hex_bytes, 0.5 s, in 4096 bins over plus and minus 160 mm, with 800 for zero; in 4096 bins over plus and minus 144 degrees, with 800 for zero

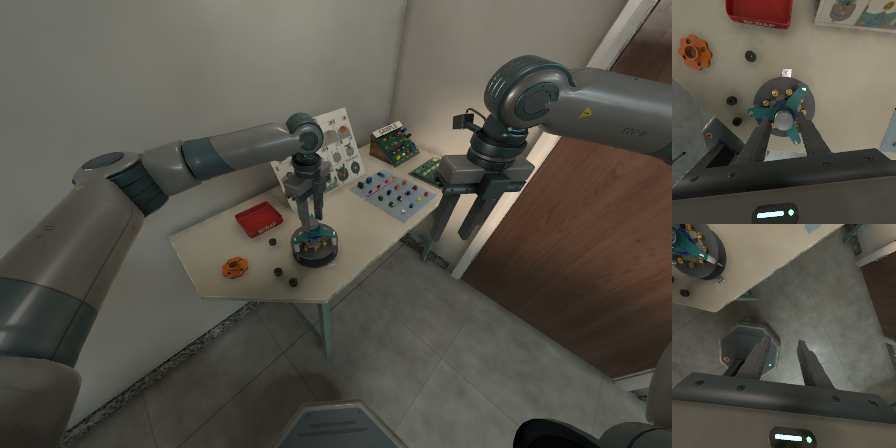R 236 339 318, 0 100 0, 100 0 7, 50. L -69 458 476, 0 100 0, 55 0 83, 48. Base. Camera 1348, 0 70 71, 100 0 0

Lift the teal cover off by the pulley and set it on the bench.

8008008008008008009C17FF7FF801800800800EF6800800800
